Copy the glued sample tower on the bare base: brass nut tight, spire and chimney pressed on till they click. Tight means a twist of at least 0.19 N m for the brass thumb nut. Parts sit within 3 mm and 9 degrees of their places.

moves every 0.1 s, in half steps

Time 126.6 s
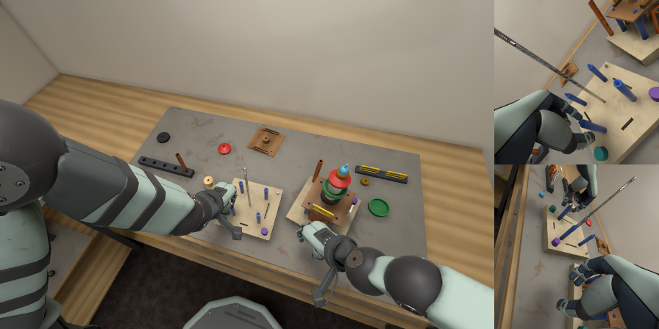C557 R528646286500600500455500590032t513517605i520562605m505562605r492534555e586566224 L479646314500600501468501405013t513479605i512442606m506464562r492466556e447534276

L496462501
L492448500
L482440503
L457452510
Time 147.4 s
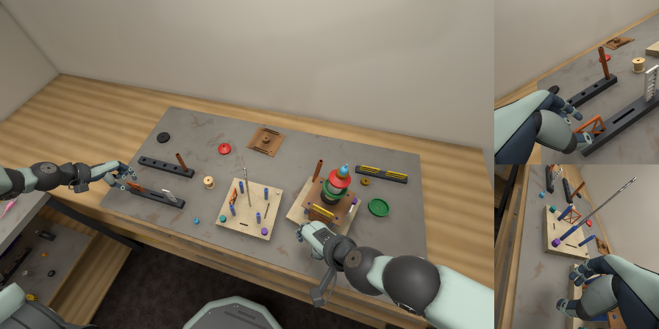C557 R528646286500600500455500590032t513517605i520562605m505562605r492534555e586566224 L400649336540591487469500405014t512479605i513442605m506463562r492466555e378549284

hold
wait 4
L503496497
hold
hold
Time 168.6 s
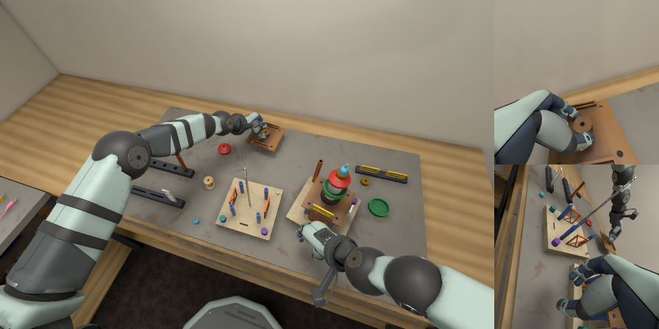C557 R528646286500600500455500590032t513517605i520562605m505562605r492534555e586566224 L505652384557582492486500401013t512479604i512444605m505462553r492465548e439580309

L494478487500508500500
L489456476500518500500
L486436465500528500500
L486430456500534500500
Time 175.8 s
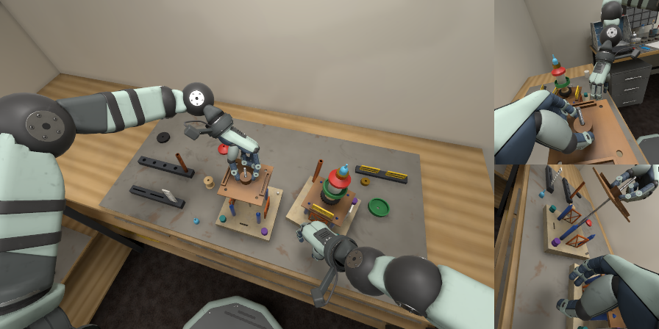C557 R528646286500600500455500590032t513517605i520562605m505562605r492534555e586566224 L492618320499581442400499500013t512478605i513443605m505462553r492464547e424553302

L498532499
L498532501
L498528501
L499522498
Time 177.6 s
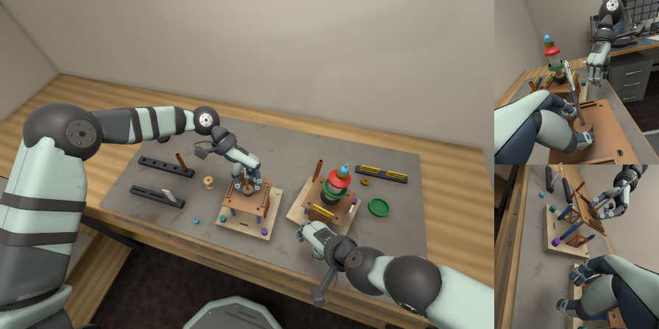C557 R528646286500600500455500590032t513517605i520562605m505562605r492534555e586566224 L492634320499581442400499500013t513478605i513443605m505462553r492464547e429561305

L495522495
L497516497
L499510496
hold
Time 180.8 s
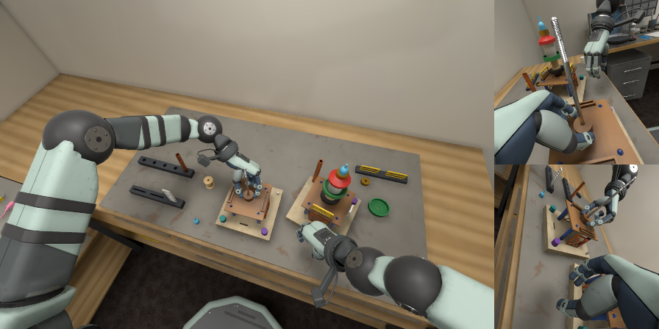C557 R528646286500600500455500590032t513517605i520562605m505562605r492534555e586566224 L492642320498581442400499502015t513480605i513442605m505462553r492464547e430566307

Lt500501500
Lt500501500i500499500
Lt500503500i500497500
Lt500507500i500493500m500501503r500501502
Lm500500505r500501504
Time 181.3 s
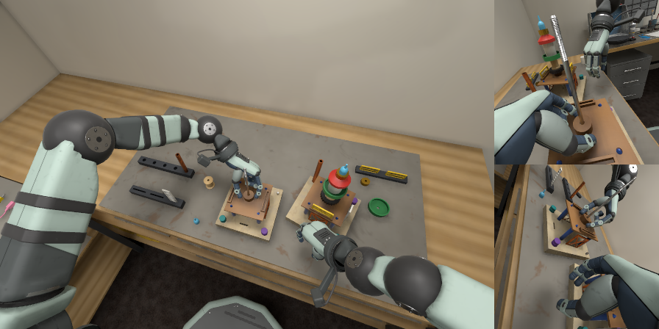C557 R528646286500600500455500590032t513517605i520562605m505562605r492534555e586566224 L492642320498581442400499502022t513484605i513437606m505463554r492464548e430566307

Lm500500505r500501504
Lm500500505r500501505
Lm500501504r500501504
Lm500501504r500501504
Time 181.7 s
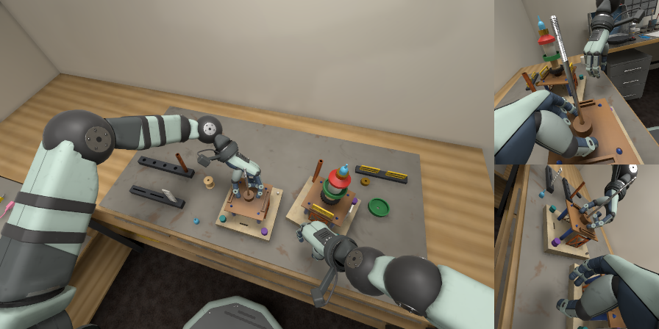C557 R528646286500600500455500590032t513517605i520562605m505562605r492534555e586566224 L492642320498581442400499502026t513487605i513434605m505463560r492466553e430566307

hold
hold
L498492501r500500501
L499482502
L500474506
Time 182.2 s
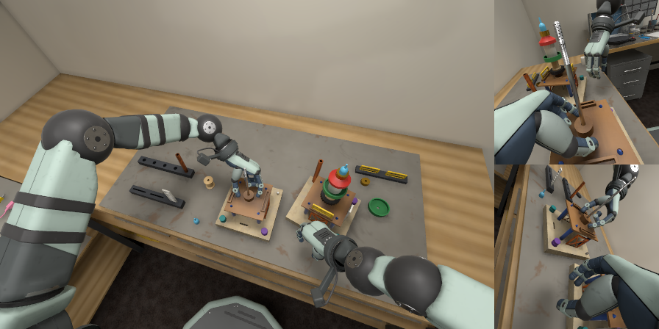C557 R528646286500600500455500590032t513517605i520562605m505562605r492534555e586566224 L492640321498581442400499502026t513487605i513434605m505464562r492466555e430565307

L497470511
L492470523
L485472535
L479478543
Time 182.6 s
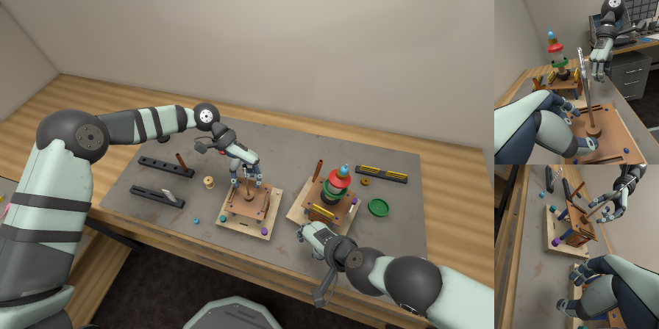C557 R528646286500600500455500590032t513517605i520562605m505562605r492534555e586566224 L491635326498581442400499502026t513487605i513434605m505464562r492466556e427566308

L473480543502498499500t500499500
L465486529506488500500i500501500
L458488514511476503500t500498500i500502500
L450490500516470504500t500496500i500504500
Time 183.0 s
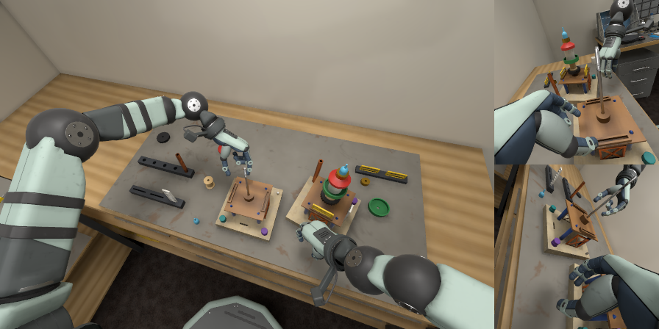C557 R528646287500600500455500590032t513517605i520562605m505562605r492534555e586566224 L484632333502583445400498494025t513486605i513435606m505464562r492466556e423564307

L444490493516466504500t500492499i500508499m500500498r500500498
L443492491516466504500t500499500i500502500m499500500r500501500e494426456
L442492494516466506500t499500500m500500501r500500501
L442490492516466506500m500500501r500500501
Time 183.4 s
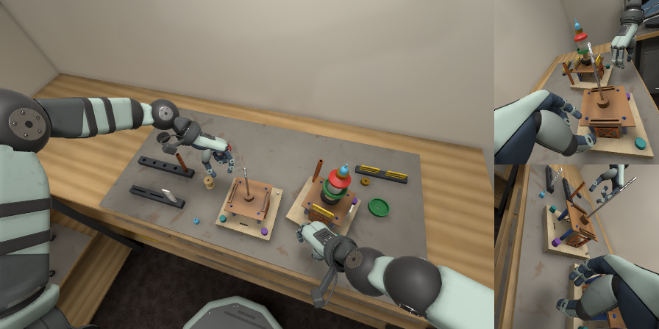C557 R528646286500600500455500590032t513517605i520562605m505562605r492534555e586566224 L473630332511589457405497469019t513483604i513439605m505464562r492467555e420547298

L443490489516466504500i499500500
L445492489516466504500t500499500
L445494491516466506500i500502500
L447498490515468508500t501495499i501505499r500500499
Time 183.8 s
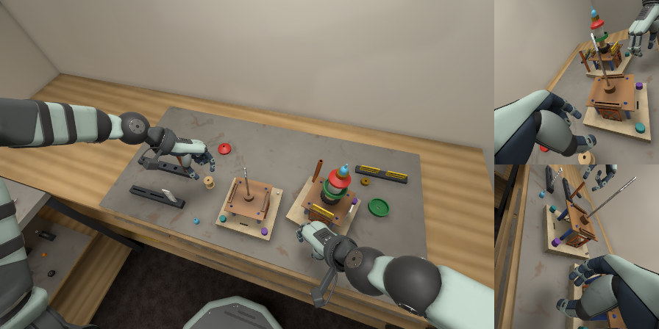C557 R528646286500600500455500590032t513517605i520562605m505562605r492534555e586566224 L461629331518594471416499446019t512483605i512439605m505464562r492466556e418536287

L451500489513468511500t500498500i500502500r499500500
L451504489512468511500t500496499i500504499r500500499
L451506489510466514500t500501500i499500500r500500501
L451508489510466514500t500498500i500502500r501500500
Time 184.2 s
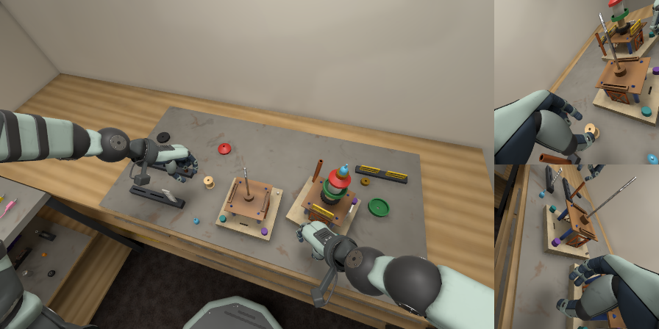C557 R528646286500600500455500590032t513517605i520562605m505562605r492534555e586566224 L451630330515597484431499428014t513479604i513442605m505464562r491466555e419530279

L451508489511468516500t501495499i501505499m500500498r500500499
L455510488510468514500t500501500i500499500m500499500r500499500
L454512486510466514500t500497500i500503500r500500499
L454512484508466514500t499502501i499498501m500500501r500500501
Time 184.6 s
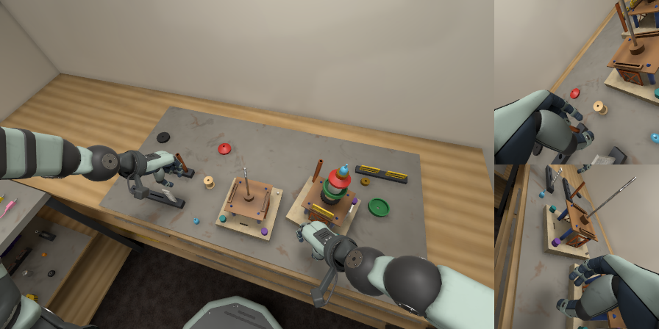C557 R528646286500600500455500590032t513517605i520562605m505562605r492534555e586566224 L441632328508599494451499413012t513478604i513443605m505463562r492466555e423526273

L451514483508468514500t500499500i500501500
L459520489508476512500t500501500i500499500
L472528496507484509500
L484536501
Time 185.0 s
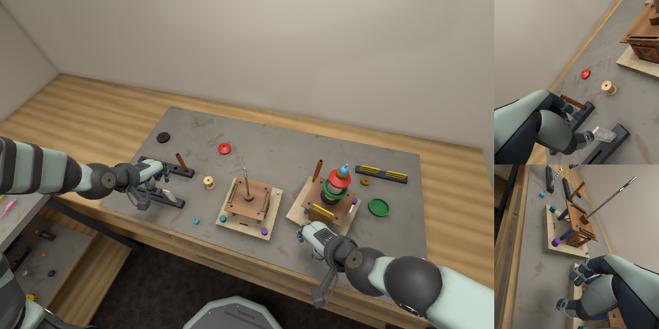C557 R528646286500600500455500590032t513517605i520562605m505562605r492534555e586566224 L433636326500600500467500405012t513478604i513443605m505463562r492466556e429527273

L494538500501496502500
L498528501
L499516498500500500500
L499506498
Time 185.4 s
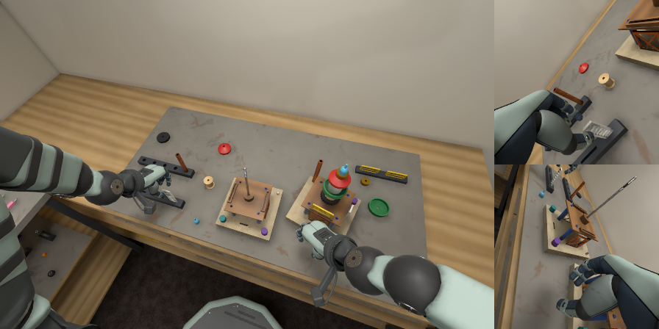C557 R528646287500600500455500590032t513517605i520562605m505562605r492534555e586566224 L432642326499600500469500405012t513478604i513443605m505463562r492466556e429530279

L499502498
hold
hold
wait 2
L497500497
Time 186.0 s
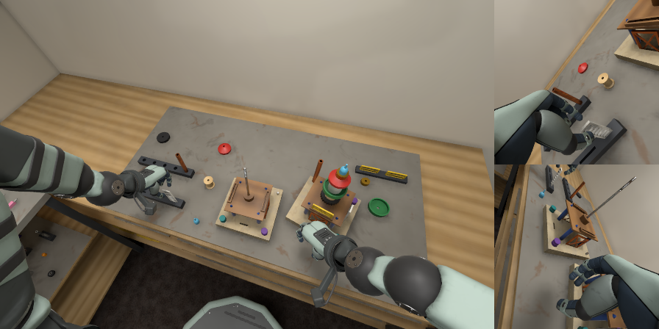C557 R528646286500600500455500590032t513517605i520562605m505562605r492534555e586566224 L432643326500600500469500405012t513478604i513443605m505463562r492466556e429531279

L496502495
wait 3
Lt500498500i500502500
Lt500496500i500504500
hold
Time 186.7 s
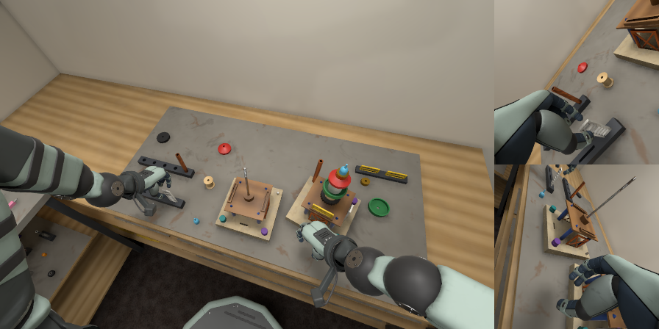C557 R528646286500600500455500590032t513517605i520562605m505562605r492534555e586566224 L432643326500600500469500405010t513477604i513445605m505464562r492466556e429531280

Lt500497500i500504500
Lt500497500i500504500
Li500504500
Lt500497500i501504500
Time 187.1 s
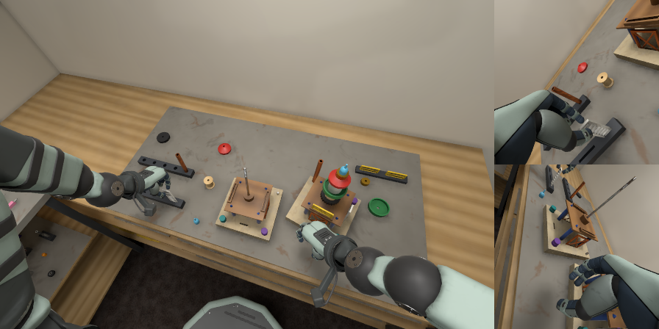C557 R528646286500600500455500590032t513517605i520562605m505562605r492534555e586566224 L432643326500600500469500405004t513473604i513449605m505464562r492466556e429531280

Lt500497500i501504500
Lt500497500i501504500
Lt500497500i500504500
Lt500497500i500504500
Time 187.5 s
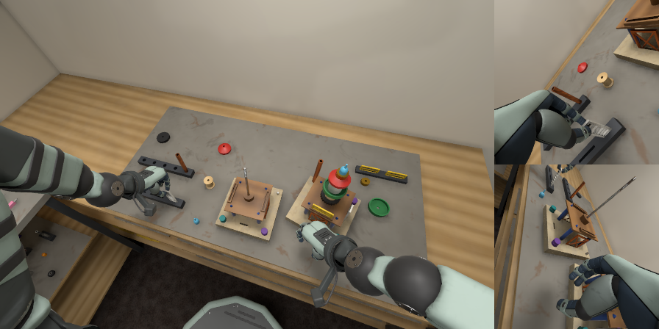C557 R528646286500600500455500590032t513517605i520562605m505562605r492534555e586566224 L432643326500600500469500405000t513470604i514454605m505464562r492466556e429531280

Lt499497501i500504500
Lt500499500i500502499
Lt500495498i501506497m500500499r500500498
Lt501493497i501507497m500500497
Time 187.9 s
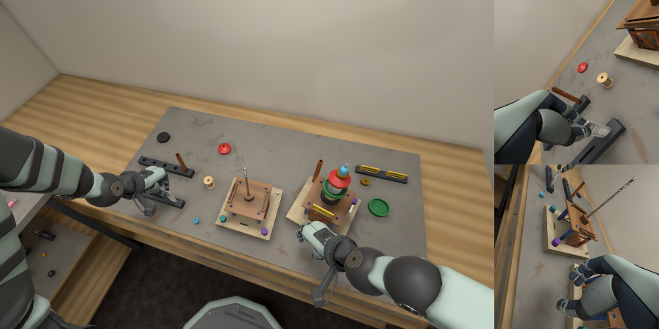C557 R528646286500600500455500590032t513517605i520562605m505562605r492534555e586566224 L432643326500600500469500405000t513469605i514456605m505464562r492466555e429531280

Lt501492497i501508498r500500497
Li501507498m500500497
L499496498m500500497r500500498
L499490498r500500498
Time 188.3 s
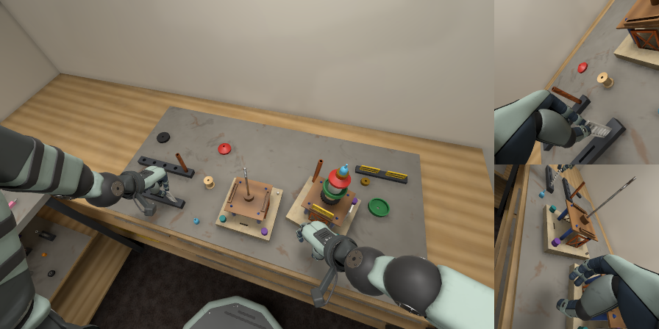C557 R528646286500600500455500590032t513517605i520562605m505562605r492534555e586566224 L432643326500600500469500405000t513469604i514457605m505463558r492466552e429531279

L499482498i501505498m500500497r500500498
L497476497
L499472496m500500498r500500498
L502468493
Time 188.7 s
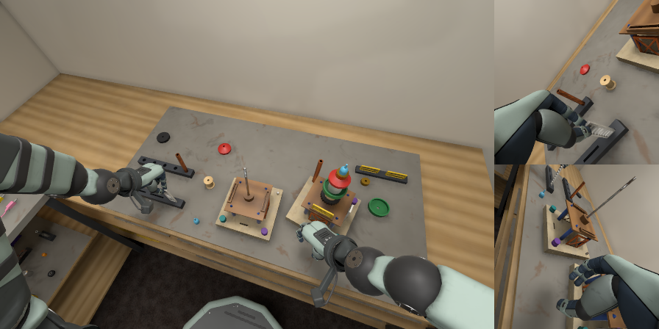C557 R528646286500600500455500590032t513517605i520562605m505562605r492534555e586566224 L432639326500600500469500405000t513470604i514458605m505463555r492466550e429528275

L511464488
L524456483
L543460475m500499499r500499499
L566476469
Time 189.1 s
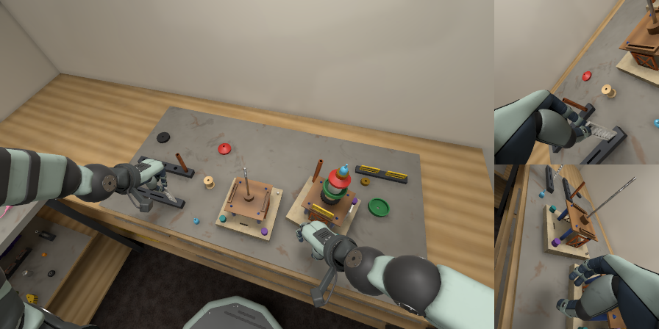C557 R528646286500600500455500590032t513517605i520562605m505562605r492534555e586566224 L437631322500600501469500405000t513470604i514458605m505463554r492466549e435524264

L583492462e563502445
L588500458498498501500e542500449
L587502456e517496458
L584500458e479490485
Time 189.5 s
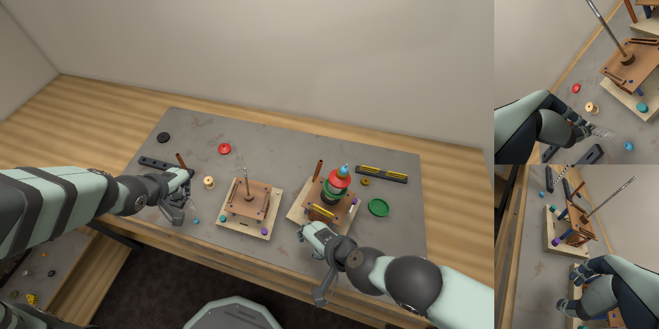C557 R529646286500600500455500590032t513517605i520562605m505562605r492534555e586566224 L455630314499600500470499405000t513470604i514458605m505462554r492465548e444523252

L584498460e473492501
L588498458499498498500e493498504
L587502461e513506509
L579504469e518510520
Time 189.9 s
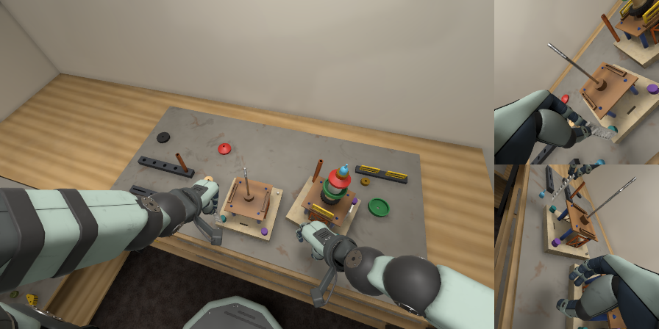C557 R528646286500600500455500589032t513517605i520562605m505562605r492534555e586566224 L473630306499600499471499404000t513470604i514458605m505462554r492465548e442523252

L566510483e521516531
L550518494e524520541
L534522503e520520542
L518520505t502491498i500503499r500499500e515518537
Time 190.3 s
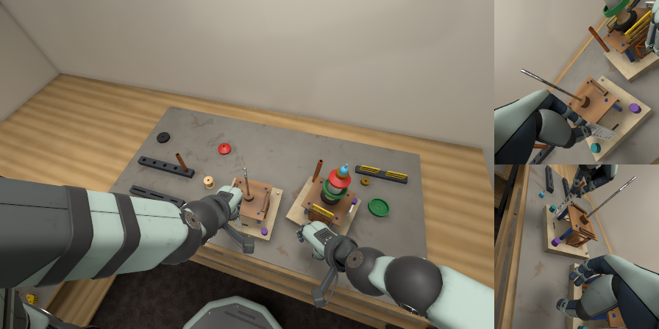C557 R528646286500600500455500590032t513517605i520562605m505562605r492534555e586566224 L485633304499600499471499404000t513470604i514458605m505462554r492465548e446526260

L508516506e509516531
L503512503e503512526
L501508502e502510520
hold
